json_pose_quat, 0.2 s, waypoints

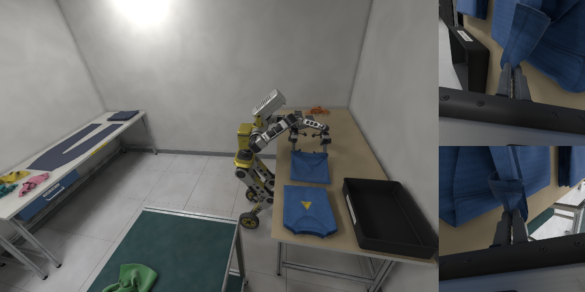R 324 -33 910, 2 -64 -77, 3 -77 64, 5. L 555 -30 910, 3 -80 -60, -2 60 -80, 4. Base. Camera 269 -1495 1913, -31 78 -54, 95 29 -13
{"right": {"position": [0.324, -0.033, 0.910], "rotation": [0.342, 0.940, 0.015, 0.003], "gripper": 0.005}, "left": {"position": [0.555, -0.030, 0.910], "rotation": [0.008, -0.014, 0.895, -0.446], "gripper": 0.004}, "base": [0.000, 0.000, 0.000]}

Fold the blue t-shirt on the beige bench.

{"right": {"position": [0.318, -0.013, 0.890], "rotation": [0.318, 0.948, 0.017, 0.005], "gripper": 0.000}, "left": {"position": [0.562, -0.017, 0.890], "rotation": [0.007, -0.014, 0.895, -0.447], "gripper": 0.000}}
